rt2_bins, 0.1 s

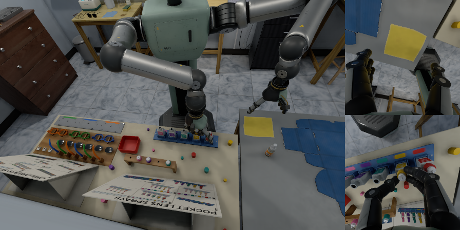R 501 58 856, 0 0 -100, 37 93 0, 11, tips 0 -15 145, 23 11 146, 0 14 147, -23 78 145. L 419 393 890, -1 0 -100, 4 -100 0, 126, tips 0 76 145, 23 -74 147, 0 -74 147, -23 -74 147. Base. Camera 916 24 1557, -60 -9 -79, 1 99 -12

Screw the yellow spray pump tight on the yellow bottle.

0 127 127 128 127 128 88 254 128 127 128 128 128 128 128 129 128 128 128 128 128 128 128 128 128 128 0 128 128 128 128 128 128 128 128 128 128 128 128 128 128 128
